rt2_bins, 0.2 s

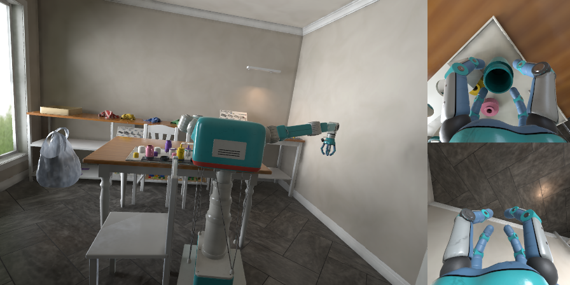R 306 -802 193, -1 1 -100, 95 -32 -1, 31, tips 0 -22 123, 22 0 123, 0 22 123, -22 0 123. L 601 -18 100, 20 -11 -97, 22 -96 15, 66, tips 0 40 123, 39 0 123, 0 -39 123, -39 0 123. Base. Camera -1401 133 509, 98 -3 -19, -1 -99 12

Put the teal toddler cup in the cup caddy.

0 128 128 128 128 128 128 192 128 128 128 128 128 128 128 128 128 128 128 128 128 128 128 128 128 128 137 128 125 128 124 128 128 128 132 128 132 128 128 128 128 128
